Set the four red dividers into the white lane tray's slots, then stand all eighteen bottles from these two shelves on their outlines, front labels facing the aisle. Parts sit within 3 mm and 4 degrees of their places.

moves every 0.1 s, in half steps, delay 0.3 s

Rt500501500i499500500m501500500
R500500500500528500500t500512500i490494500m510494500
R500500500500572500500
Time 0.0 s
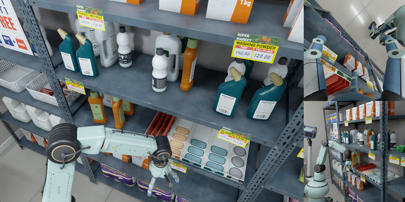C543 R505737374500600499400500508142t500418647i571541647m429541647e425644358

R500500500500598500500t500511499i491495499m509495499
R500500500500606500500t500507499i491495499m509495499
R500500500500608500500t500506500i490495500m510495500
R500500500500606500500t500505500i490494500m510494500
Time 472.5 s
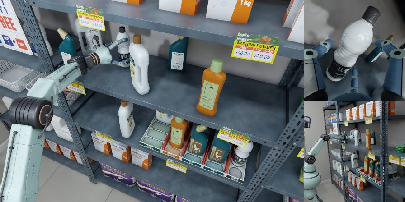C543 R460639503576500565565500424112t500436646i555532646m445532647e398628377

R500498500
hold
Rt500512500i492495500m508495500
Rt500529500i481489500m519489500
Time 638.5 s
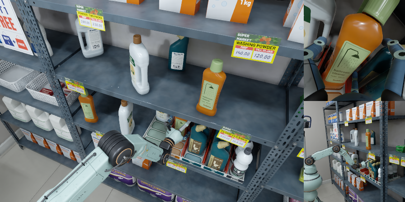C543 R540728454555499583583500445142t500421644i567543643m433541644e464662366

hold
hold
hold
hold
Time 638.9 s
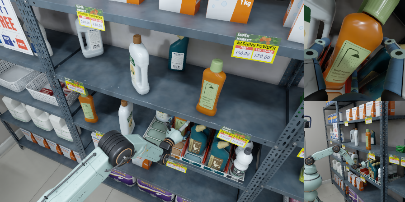C543 R540728454555499583583500445130t500428646i564537646m437537646e464662366

R492500479
R483500456
R466498444500498500500
R448498446
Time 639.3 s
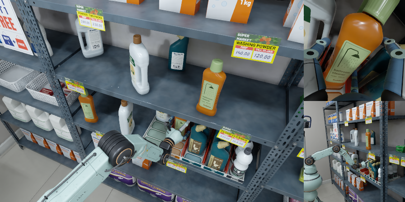C543 R540728454555499583583500445129t500428647i564537646m437537647e464662366

R424498457500496500500
R405500471500494500500
R397500483500494500500
R397500489500492500500
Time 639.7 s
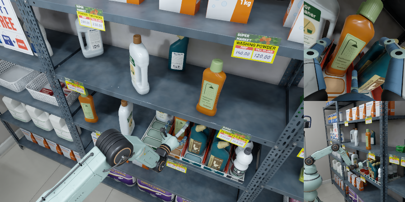C543 R533729443554499584584500446129t500428647i564537646m437537647e463655363

R404500496500492498500
R412500496500494500500
R406502498500494500500
R396502497502492500500
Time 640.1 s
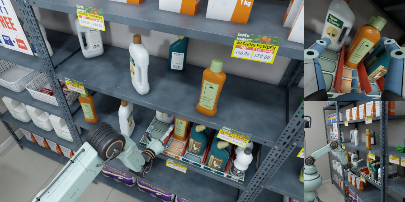C543 R511729438550500586586500450129t500429647i564537646m437537647e456648364

R393500500502492500500
R397500503500492500500
R399502507500492500500
R400502513500494500500
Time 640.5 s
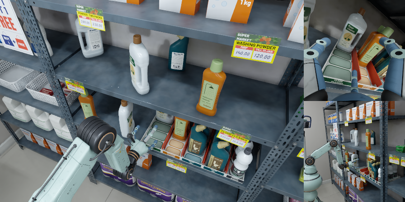C543 R489729437546499589589500454129t500429647i564537646m437537647e448645369

R399502521500494500500
R396502527500494500500
R396502527500494500500
R396502529500494500500
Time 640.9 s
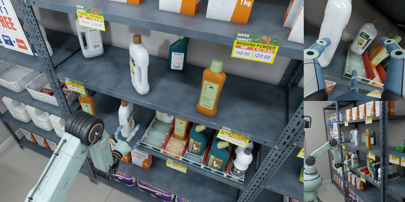C543 R467729439542499591591501458129t500429647i564537646m437537647e436644375

R396502529500494502500
R398502529
R398502529500496500500
R396502531500494500500
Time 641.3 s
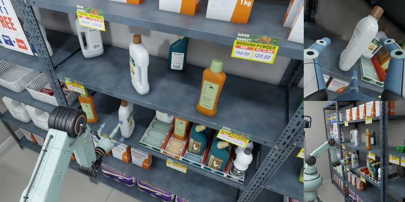C543 R443730445538500593593501462129t500429647i564537646m437537647e420644382

R398502533500494500500
R400502535500494500500
R403502540500494500500
R415502543500494500500
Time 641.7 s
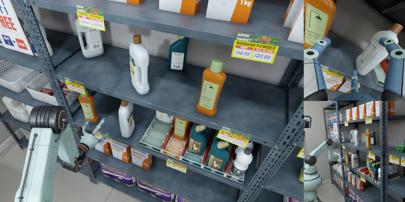C543 R420730452534500594594502466129t500429647i564537646m437537647e401644385

R439502542500496502500
R468502537500498504500
R485500523
hold
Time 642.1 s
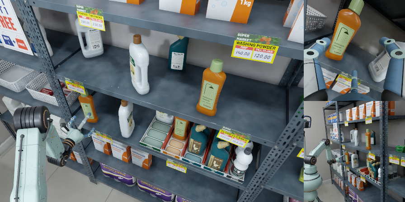C543 R399731461531499595595501469129t500429647i564537646m437537647e387646385

hold
hold
hold
hold
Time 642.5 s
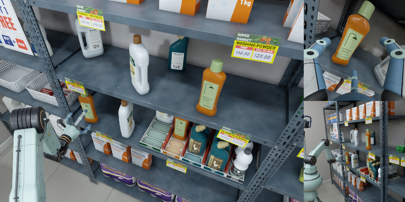C543 R395731466530500595595503470129t500429647i564537646m437537647e384647385

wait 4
R502500500
hold
hold
hold
R508500523
R515500546
R520498560
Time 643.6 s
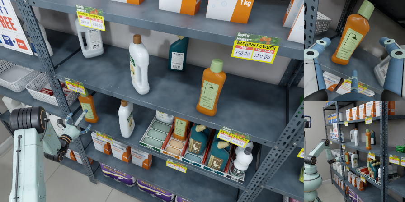C543 R395731466530500595595503470129t500429647i564537646m437537647e385647385

R521498565
R520500560
R516498556500500500500
R515500546
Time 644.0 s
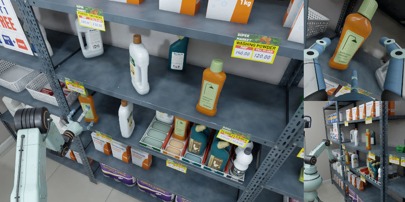C543 R398730474530500595595503470129t500429647i564537646m437537647e387649387

R512500538
R508498521
R503500506
hold
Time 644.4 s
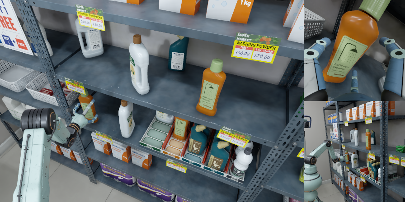C543 R402730487530500595595503470129t500429647i564537646m437537647e391653389

hold
Rt500514502i486492502m512493502
Rt500516502i484491503m514491502
Rt500514501i485491501m513492501
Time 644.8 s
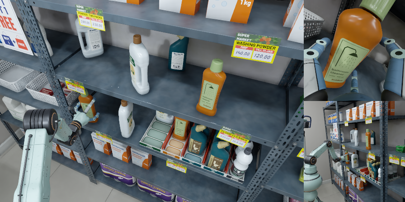C543 R403730490530500595595503470129t500429647i564537646m437537647e391654390

Rt500512499i489494499m510494499
Rt500512500i489493499m509495499
Rt500514499i488491498m510493498
Rt500519498i486487498m511491498
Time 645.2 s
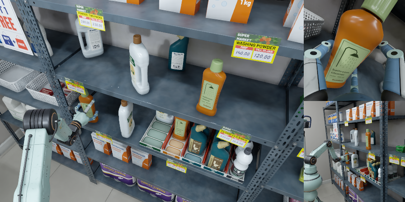C543 R403730490530500595595503470103t500439649i551530648m449530649e391654390

Rt500523498i486484498m512488498
Rt500527497i485481497m513485498
Rt500531496i486479497m514481497
hold
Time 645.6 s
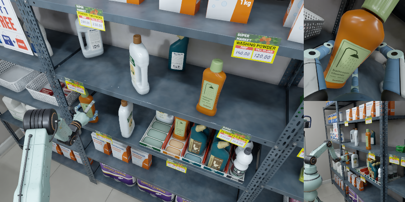C543 R403730490530500595595503470094t500442647i545529647m455529647e391654390

hold
R498498500t500511499i497495500m502495500
R498496500t500518498i495491500m504491500
R498492498t500525496i493487499m506487499
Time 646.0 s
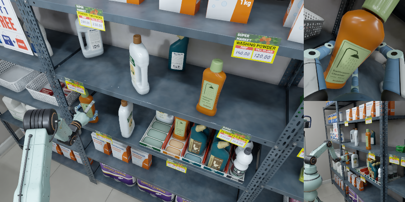C543 R403730490530500595595503470092t500443647i544528647m456528647e391654390

R498488498t500530495i492482498m509483498
R498480500502500498500i490477497m512478497
R498478500i488475497m512475497
R500484498
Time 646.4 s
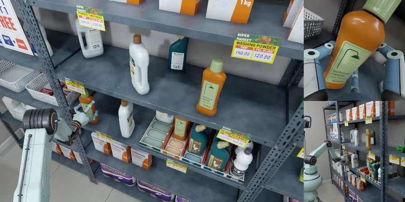C543 R403730489530500595595502470093t500444646i544531647m454529647e391654389

hold
hold
R500498500
R502496498
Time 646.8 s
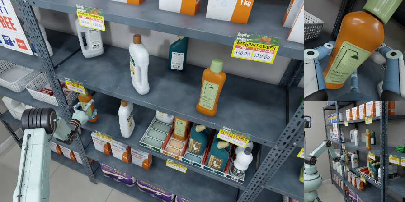C543 R402726489530499595595502470091t500443646i542529647m453526647e391651388

R516494484
R532488465500502500500
R552486445500504500500
R566484433502506502500
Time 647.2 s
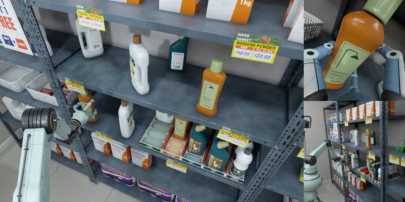C543 R403726489530499595595502470091t500443646i541529647m453526647e391651388

R573486425502506500500
R575486424500506500500
R577486424500506500500
R579486422500506500500
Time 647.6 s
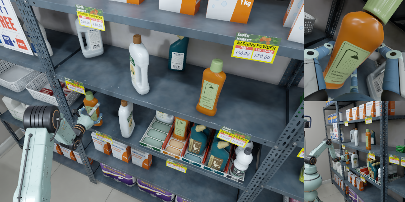C543 R415724476533499594594502467091t500443646i541529647m453526647e397645385

R579486422500506500500
R579486424500506500500
R580486432500506500500
R581488442500506500500
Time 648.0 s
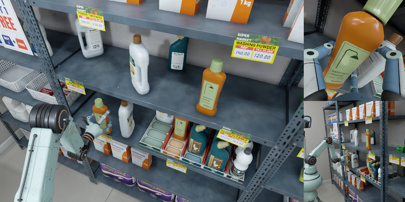C543 R432721459536499593593502464091t500443646i541529647m453526647e407639381

R588488451500506500500
R595486460502506500500
R600484471502506500500
R603486477500506500500
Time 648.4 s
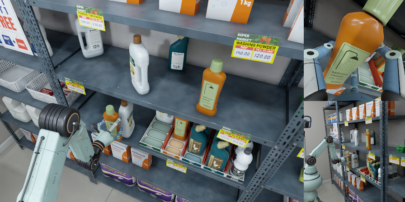C543 R449719444540499592592501460088t500443646i539527647m455525647e419634375

R605486481500506500500
R606486485500506500500
R608484488500506500500
R604484487500506500500
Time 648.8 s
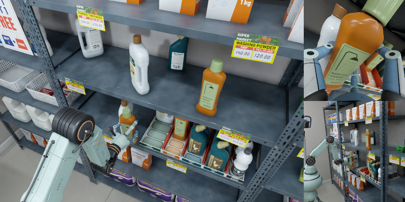C543 R472716438544499590590501456088t500443646i539527647m455525647e433632368

R600486487500506500500
R596488488500506500500
R590492490500506500500
R581494491500506500500
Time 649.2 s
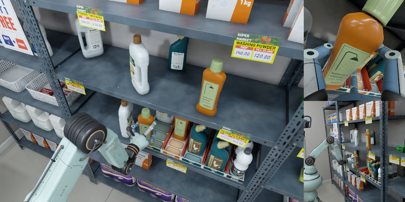C543 R496713435547498588588500453088t500443646i539527647m455525647e444632361

R577498492500506500500
R575506494
R567516495500504502500
R554524500500504502500
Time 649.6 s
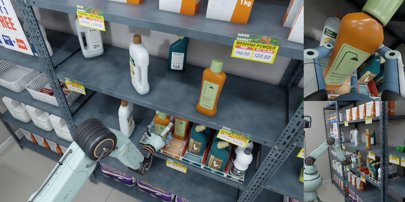C543 R515712433551498586586500449088t500443646i539527647m455524647e452635356

R541534513500504500500
R527542525
R517542530
R511532525
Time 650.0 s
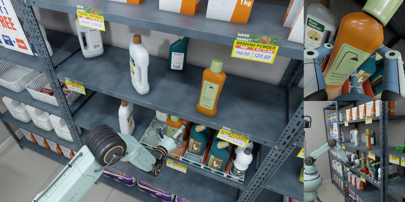C543 R530716433553499585585500447087t500443646i539527647m455525647e459641355

R504516515
R500504504
hold
hold
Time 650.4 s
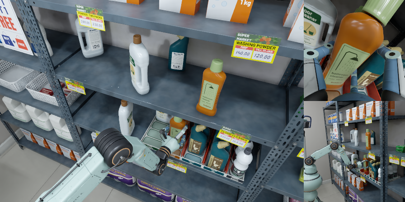C543 R534725439554498584584500446087t500443646i539527647m455525647e463651360

hold
hold
hold
hold
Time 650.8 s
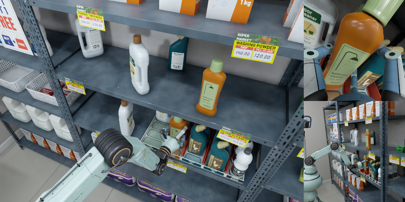C543 R534725439554498584584500446087t500443646i539527647m455524647e464652360

R505502507498504500500
R511506513498506498500
R509510513498504498500
R503510506
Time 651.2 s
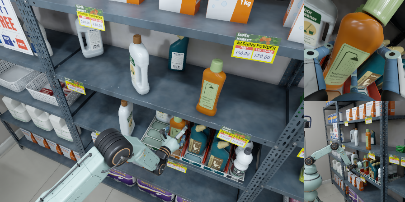C543 R534725439554499584584499446087t500443646i539527647m455524647e464652360

R500508500
hold
hold
R500498500
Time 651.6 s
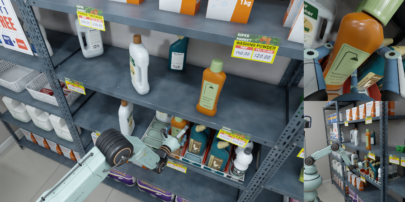C543 R535728441556499583583498444087t500443646i539527647m455524647e464655362

hold
hold
hold
Rt500487500i515508500m487508500
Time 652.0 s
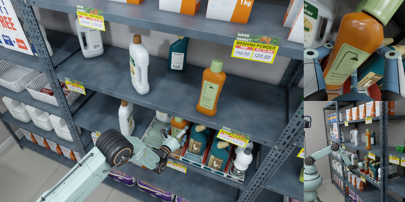C543 R535728441556499583583498444087t500443646i539527647m455524647e464655362

Rt500482498i520512498m481511498
Rt500478496i520512498m480512497
R498502500t500483496i520512495m483510496
Rt500494500i512505498m493504500
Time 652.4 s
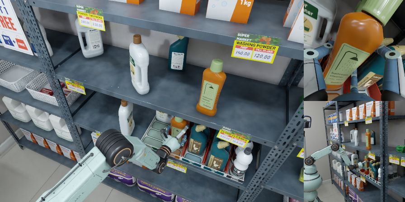C543 R535728441556499583583498444096t500439646i543529647m452527648e464655362

R500502500t500504503i506500501m500501502
Rt500509503i499496502m504499502
Rt500507502i497495502
Rt500504501
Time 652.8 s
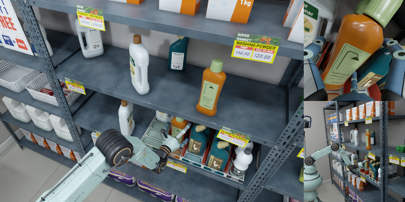C543 R535728441556499583583498444141t500420643i565542644m432538645e464655362

Ri499498501
hold
hold
R492496481
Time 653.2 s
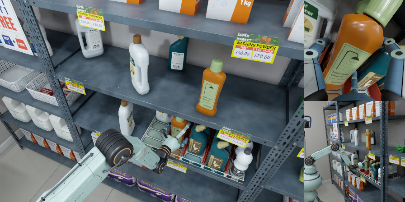C543 R535728441556499583583498444130t500428646i563537646m436537647e464655362

R482492462
R473492449
R468490444
R474472443500502500500
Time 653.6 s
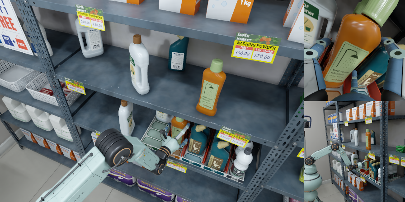C543 R534727438556499583583498444129t500429646i563537647m436537647e464654361

R482448442502502502500
R492428443502502502500
R502416446
R507408451500502500500
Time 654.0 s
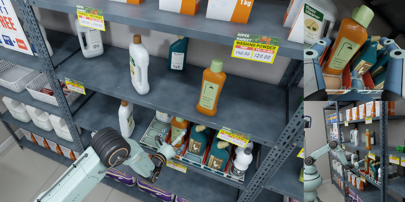C543 R528723426557499582582498443129t500429646i563537647m436537647e462646356

R509406453
R511410457500502500500
R511410459500504500500
R510412461
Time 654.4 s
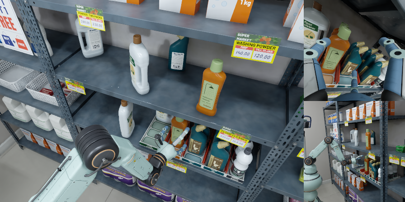C543 R528704414558499581581499442129t500429646i563537647m436537647e456631346

R512410461500504500500
R514412465
R515412469502502500500
R517408472502504500500
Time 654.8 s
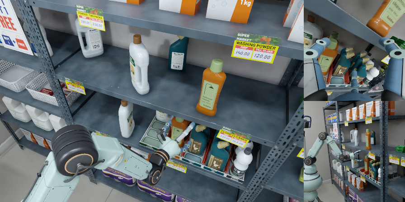C543 R531684405560500580580499440129t500429646i563537647m436537647e446618335

R519404474500504500500
R521402476500504500500
R522400478500504500500
R526406485500504500500
